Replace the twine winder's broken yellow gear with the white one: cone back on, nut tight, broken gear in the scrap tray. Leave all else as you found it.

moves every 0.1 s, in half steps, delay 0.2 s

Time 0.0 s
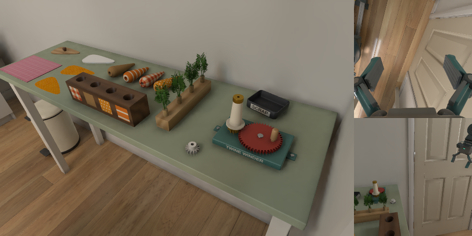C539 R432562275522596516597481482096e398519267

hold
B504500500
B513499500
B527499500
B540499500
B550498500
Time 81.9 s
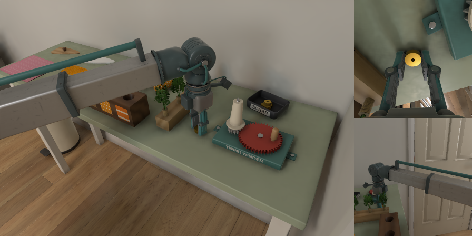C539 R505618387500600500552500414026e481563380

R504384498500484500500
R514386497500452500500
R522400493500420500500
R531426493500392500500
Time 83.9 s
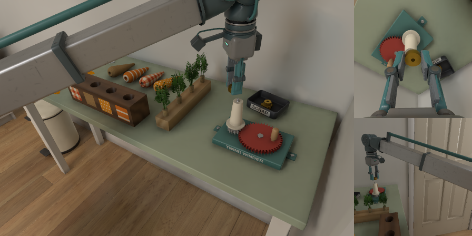C539 R528579381500600500475500597026e504529375

hold
R503498500
R501498501500496500500
hold
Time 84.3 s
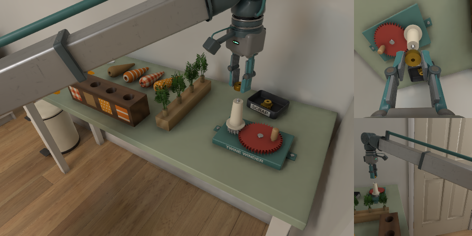C539 R530577380500600500444500583026e507527374

hold
hold
R500516500
R500532500
R500542500
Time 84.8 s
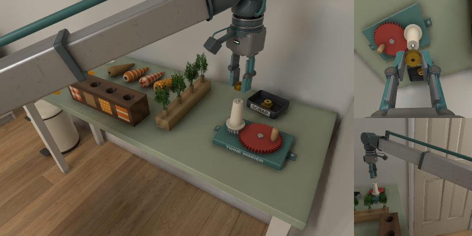C539 R531577381500600500443500582026e507527374

R499542499
R499534499
R500526500
hold
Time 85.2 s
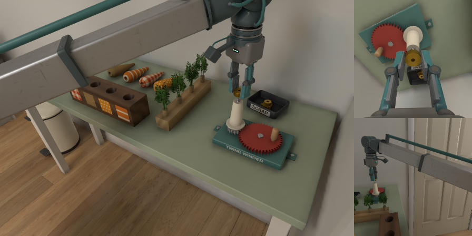C539 R531583380500600500443500582026e507532374

R500508500500508500500
R500504500500546500500
R500504500500588500500
R500502500500622500500
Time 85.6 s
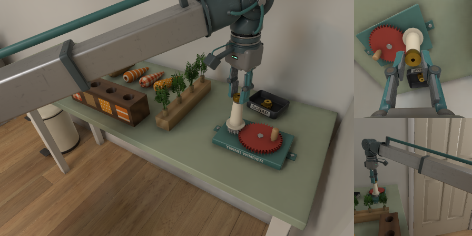C539 R530586380500600500444500583026e507535374

R500502500500638500500
R500502500500644500500
R500502500500646500500
R500502500500646500500
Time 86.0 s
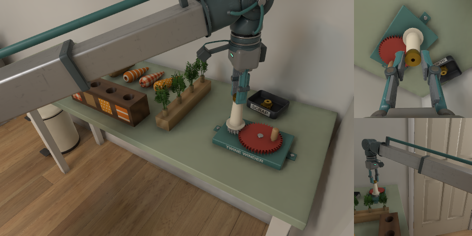C539 R530586380500600500498500600026e507535374

R500502500500646500500
R500502500500644500500
R500502500500644500500
R500502500500644500500
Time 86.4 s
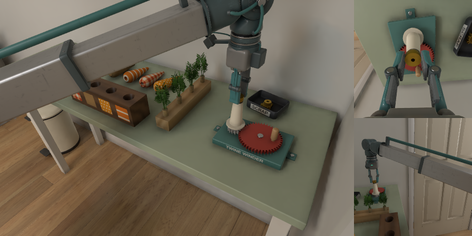C539 R530586380500600500572500570026e507535374

R500502500500646500500
R500502500500646500500
R500502500500646500500
R500502500500644500500
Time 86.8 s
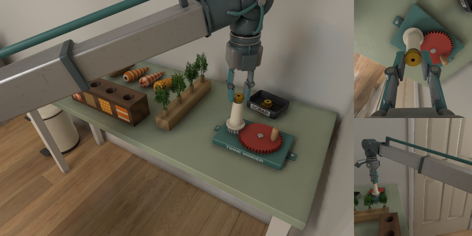C539 R531586380500600500600500496026e507535374

R500502500500638500500
R500502500500600500500
R500502500500556500500
hold
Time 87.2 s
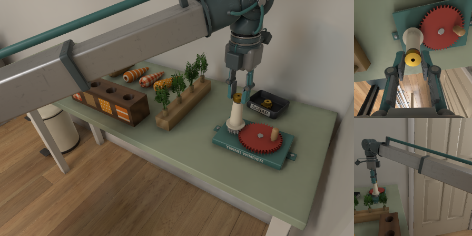C539 R531586380500600500566500425026e507535374

hold
hold
hold
R500502500500500500510
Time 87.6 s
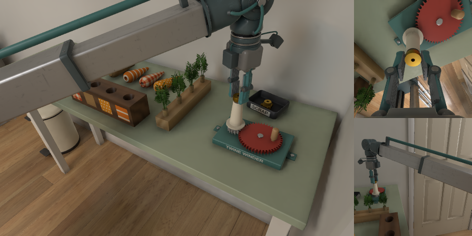C539 R531586380500600500546500411026e507535374

R500502500500500500507
hold
hold
R500500500500474500500
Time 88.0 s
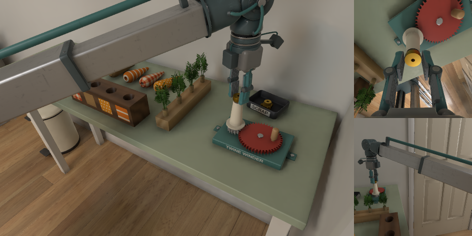C539 R531586380500600500545500411033e507535374

R500500500500430500500
R500500500500388500500
R500500500500366500500
R500500500500356500500
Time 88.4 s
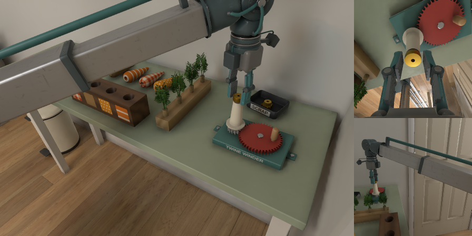C539 R531586380500600500563500422034e507535374

R500500500500354500500
R500500500500352500500
R500500500500352500500
R500500500500352500500
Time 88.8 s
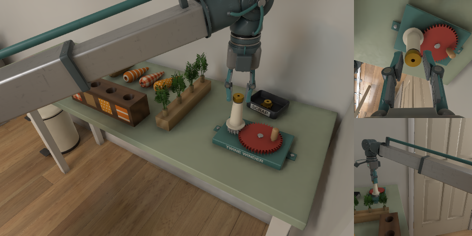C539 R530586380500600500600500491034e507535374

R500500500500352500500
R500500500500352500500
R500500500500352500500
R500500500500352500500
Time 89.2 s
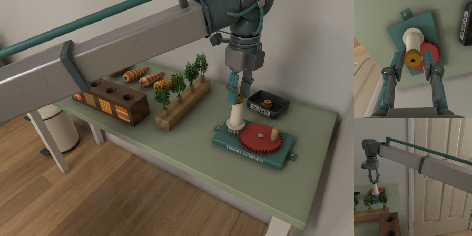C539 R530586380500600500573500568034e507535374

R500500500500352500500
R500500500500352500500
R500500500500352500500
R500500500500352500500
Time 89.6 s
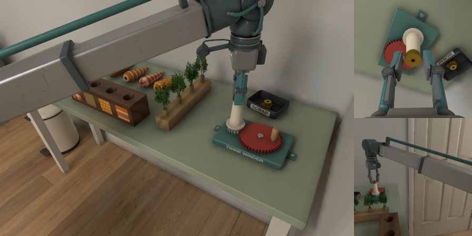C539 R530586380500600500499500600034e507535374

R500500500500352500500
R500500500500352500500
R500500500500352500500
R500500500500352500500
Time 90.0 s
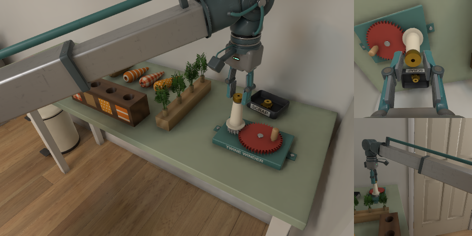C539 R530586380500600500425500566034e507535374

R500500500500354500500
R500500500500354500500
R500500500500352500500
R500500500500352500500
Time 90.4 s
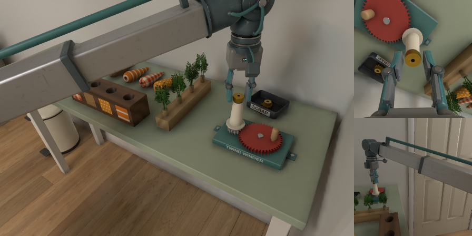C539 R530586380500600500401500490034e507535374

R500500500500352500500
R500500500500352500500
R500500500500352500500
R500500500501378499500
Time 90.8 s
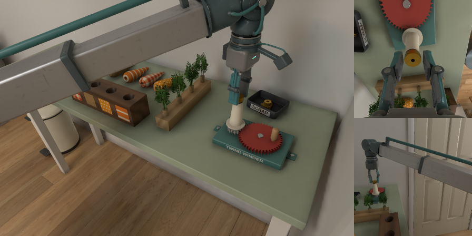C539 R530586380499600500441500420034e507535374

R500500500501422499500
R500500500500462500500
hold
R500500500500496500488
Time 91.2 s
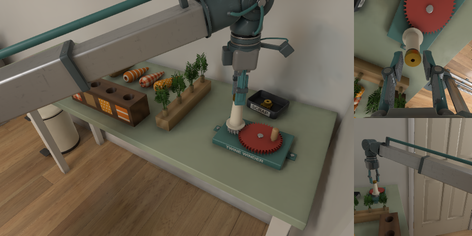C539 R530586380500600500501500400034e507535374

hold
hold
hold
hold
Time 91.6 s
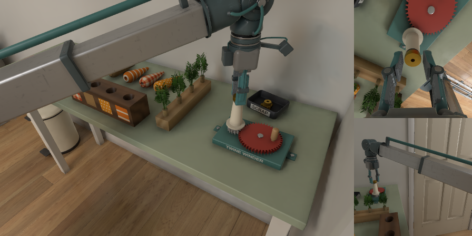C539 R530586380500600500503500400031e507535374

R500500500
R500500500500526500500
R500500500500570500500
R500500500500610500500
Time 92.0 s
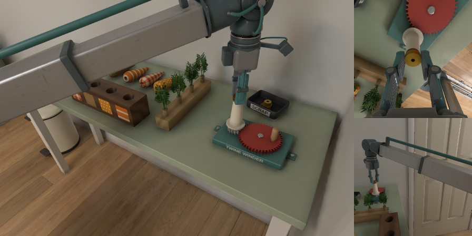C539 R530586380500600500502500400027e507535374

R500500500500634500500
R500500500500644500500
R500500500500646500500
R500500500500648500500
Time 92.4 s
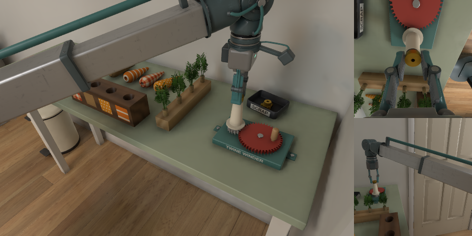C539 R530586380500600500446500416026e507535374

R500500500500648500500
R500500500500648500500
R500500500500648500500
R500500500500648500500
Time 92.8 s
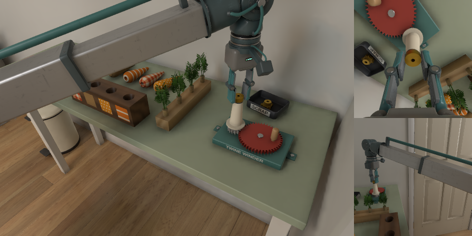C539 R531586380500600500401500483026e507535374

R500500500500648500500
R500500500500648500500
R500500500500648500500
R500500500500648500500
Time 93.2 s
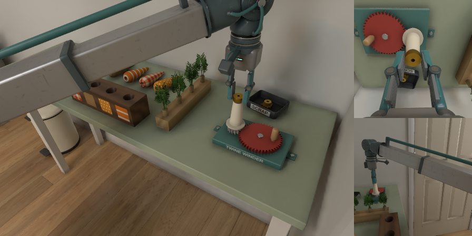C539 R531586380500600500421500561026e507535374

R500500500500648500500
R500502500500648500500
R500502500500648500500
R500502500500648500500
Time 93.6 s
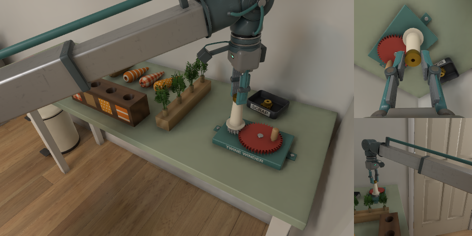C539 R531586380500600500492500600026e507535374

R500502500500648500500
R500502500500648500500
R500502500500648500500
R500502500500648500500
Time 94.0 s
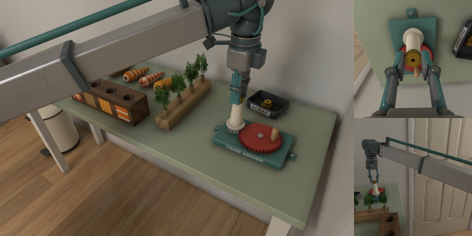C539 R531587380500600500569500573026e507535374

R500502500500648500500
R500502500500648500500
R500502500500648500500
R500502500500648500500
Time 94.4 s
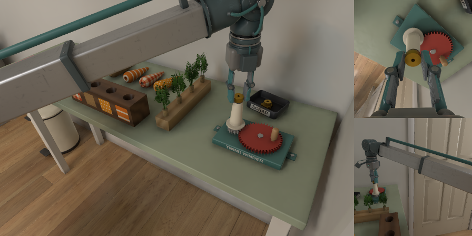C539 R531587380500600500600500498026e507535374

R500502500500648500500
R500502500500624500500
R500502500500578500500
R500502500500538500500
